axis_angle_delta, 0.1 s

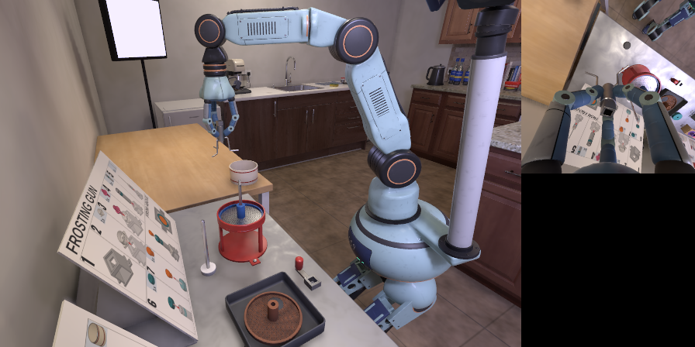R 470 -86 286, 0 -1 -100, -28 96 -1, 16, tips 0 -16 146, 14 8 146, -14 7 146. Base. Camera 492 681 498, -16 -89 -42, -98 18 -2

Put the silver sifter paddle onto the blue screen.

position: -1.2 5.6 0.0; rotation: 0.95 0.30 0.03 0.4; gripper: 0.1; thumb: 0.0 1.3 -0.6; index: -1.6 -1.0 -1.0; middle: 1.5 -1.0 -0.9
base: 0.0 0.0 0.0
